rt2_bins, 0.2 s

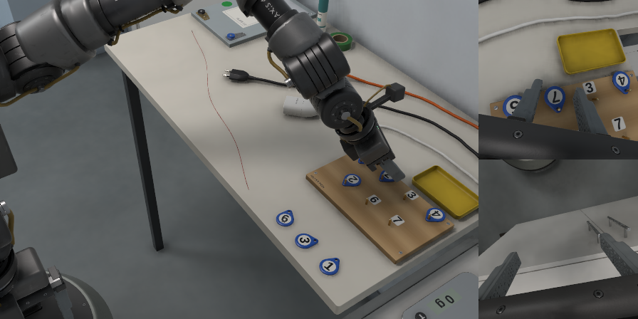R 504 85 118, 0 0 -100, 0 100 0, 110. L 487 763 43, 26 56 -79, 91 -42 0, 44. Camera 954 127 755, -61 39 -69, 54 84 -1

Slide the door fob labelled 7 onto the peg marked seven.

0 128 128 128 128 128 128 0 127 128 121 128 128 128 153
